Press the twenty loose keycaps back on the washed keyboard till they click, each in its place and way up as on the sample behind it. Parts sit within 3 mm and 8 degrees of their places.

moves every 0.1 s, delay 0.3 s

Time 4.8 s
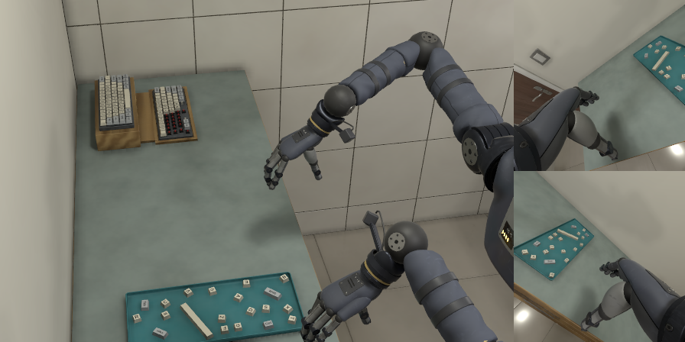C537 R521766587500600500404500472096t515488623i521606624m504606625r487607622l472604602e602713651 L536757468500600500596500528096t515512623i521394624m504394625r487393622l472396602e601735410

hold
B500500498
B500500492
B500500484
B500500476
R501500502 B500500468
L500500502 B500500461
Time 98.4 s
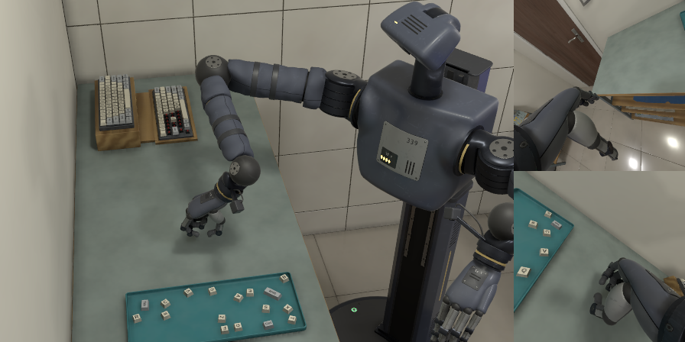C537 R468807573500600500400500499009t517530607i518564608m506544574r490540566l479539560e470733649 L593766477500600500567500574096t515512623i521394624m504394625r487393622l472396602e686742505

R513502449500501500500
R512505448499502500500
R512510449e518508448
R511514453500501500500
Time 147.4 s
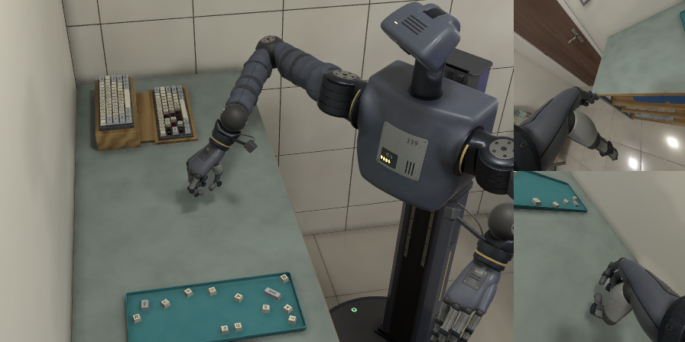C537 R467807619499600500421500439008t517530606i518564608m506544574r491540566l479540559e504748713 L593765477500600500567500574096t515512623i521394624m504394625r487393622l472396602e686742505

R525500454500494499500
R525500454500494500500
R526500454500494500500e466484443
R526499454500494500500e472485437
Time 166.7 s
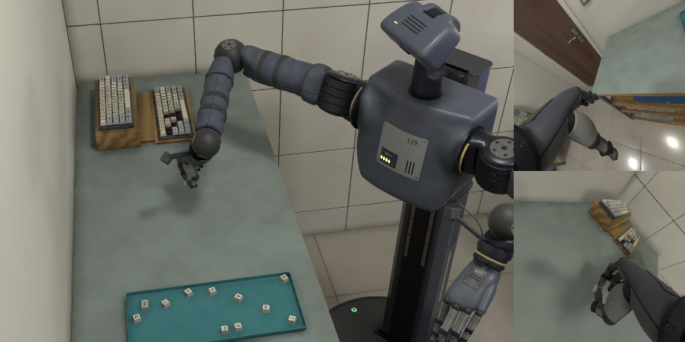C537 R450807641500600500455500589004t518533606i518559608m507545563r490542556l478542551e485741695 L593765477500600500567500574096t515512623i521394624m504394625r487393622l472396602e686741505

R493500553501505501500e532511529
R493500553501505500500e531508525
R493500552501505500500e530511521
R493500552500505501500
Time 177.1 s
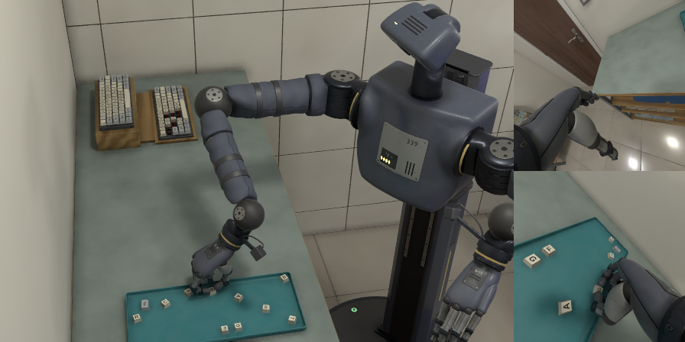C537 R472820547500600499408500460003t518533606i518559608m506544567r490540559l479540554e471739628 L593765477500600500567500574096t515512623i521394624m504394625r487393622l472396602e686742505

R495479520501501501500e497487520
R491480535501502500500e496485535
R489482545500502500500m500501499r500501499e497489546
R488485549500502500500e499494554
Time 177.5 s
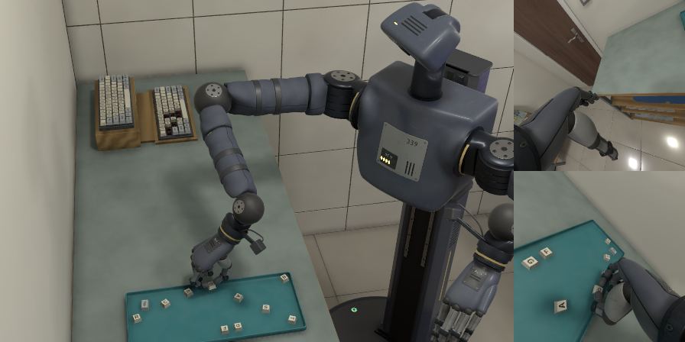C537 R471814551500600500408500461003t518533606i518559608m506544564r490541557l478541552e471736633 L593766477500600500567500574096t515512623i521394624m504394625r487393622l472396602e686741505

R487489550500503500500e503499554
R488495550500503500500e507503554
R488498550500503500500e511506555
R487499551501503500500e515510556
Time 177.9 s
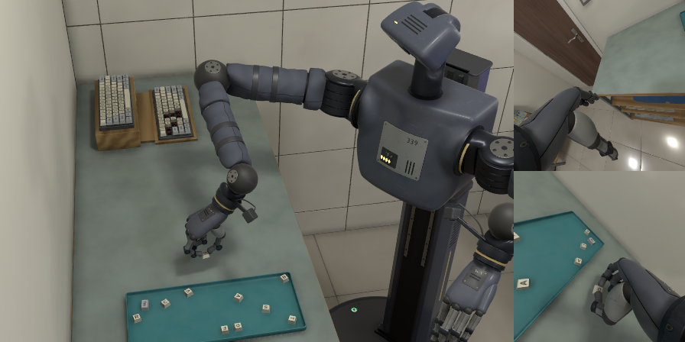C537 R465807575499600499406499465004t518533606i518559608m506545563r490542556l478542551e470733656 L593766477500600500567500574096t515512623i521394624m504394625r487393622l472396602e686741505

R487500552501502499500e520512556
R487500551500502500500
R487500551500503500500
R487501551501503500500
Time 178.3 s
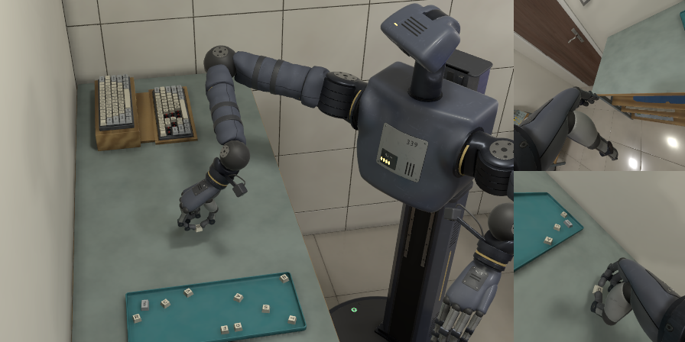C537 R460807594500600500405500468004t518533606i518559608m506545563r490542556l478542551e477737681 L593765477500600500568500574096t515512623i521394624m504394625r487393622l472396602e686742505

R487500550500503500500
R487500551500503500500
R487500552500503500500e543519536
R487500552501503500500e543517532
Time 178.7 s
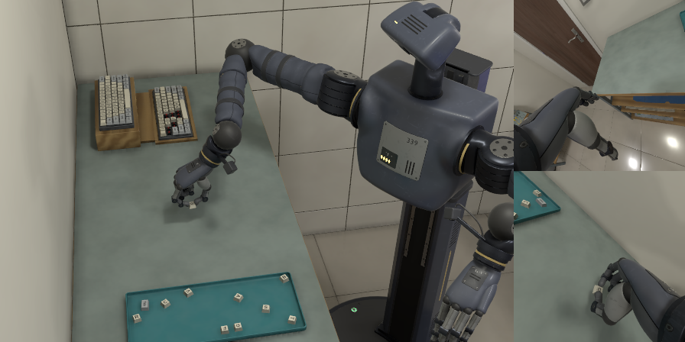C537 R454807617500600500404500472004t518533607i518559608m506545563r490542556l478542551e492745703 L593766477500600500567500574096t515512623i521394624m504394625r487393622l472396602e686741505

R488500550e541516525
R487500550501502500500
R487500551500503500500
R487500551500503500500
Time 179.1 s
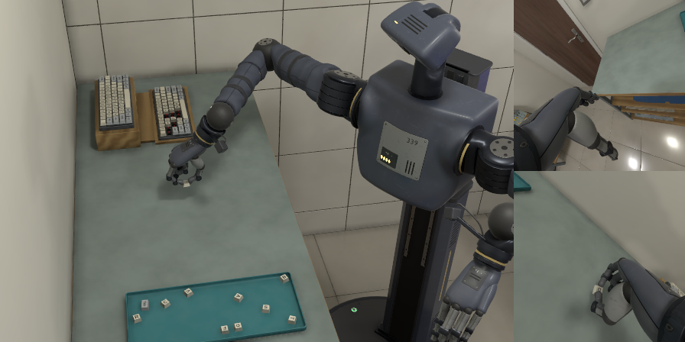C537 R448807642500600500403500476004t518533607i518559608m506545563r490542556l478542551e511752717 L593765477500600500567500574096t515512623i521394624m504394625r487393622l472396602e686741505

R487500551500503500500e529504511
R487500551500503500500e525505508
R487500551500503501500e521502506
R487500551501503500500e516498505
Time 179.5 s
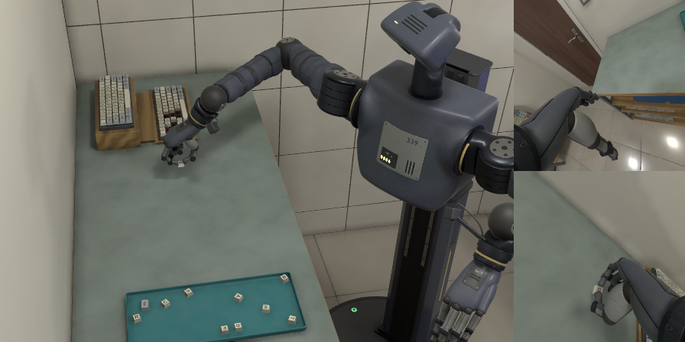C537 R443807662500600500402500480004t518533607i518559608m506545563r490542556l478542551e525754723 L593765477500600500567500574096t515512623i521394624m504394625r487393622l472396602e686741505

R487500550501502500500e511499503
R487502550500502500500e508500502
R487504551500503500500e505501501
R488506551500503501500e502503500
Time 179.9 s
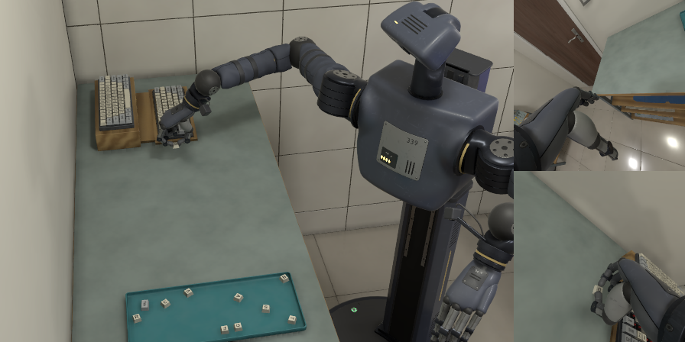C537 R437807685500600500401500484004t518533607i518559608m506545563r490542556l478542551e533754725 L593765477500600500567500574096t515512623i521394624m504394625r487393622l472396602e686741505

R488508547500502501500e499505499
R489510542501502500500
R492508531501502500500
R495505520
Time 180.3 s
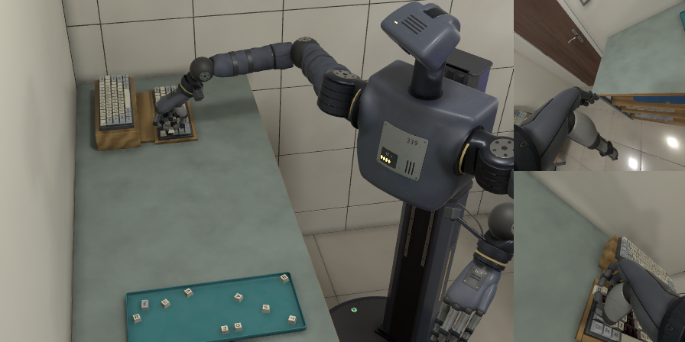C537 R432809707500600500401500488004t518533607i518559608m506545563r490542556l478542551e534756726 L593765477500600500567500574096t515512623i521394624m504394625r487393622l472396602e686741505

R498502510
hold
R500500500
hold
